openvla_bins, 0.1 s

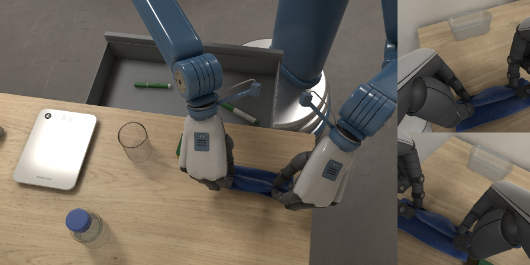R 73 102 935, 32 42 85, -19 91 -38, 0, tips 22 54 177, 23 79 178, 9 62 100, -14 58 88, -31 56 80. L 191 130 913, -37 29 89, 23 -89 39, 0, tips 21 -53 176, 23 -80 178, 9 -62 102, -14 -58 90, -30 -56 82. Camera 1816, -5 -46 -89

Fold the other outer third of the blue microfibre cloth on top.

128 128 128 128 128 128 0 128 128 128 128 128 128 128 128 129 128 128 128 128 128 128 128 128 128 128 128 128 1 128 128 128 128 128 128 128 128 128 128 128 128 128 128 128
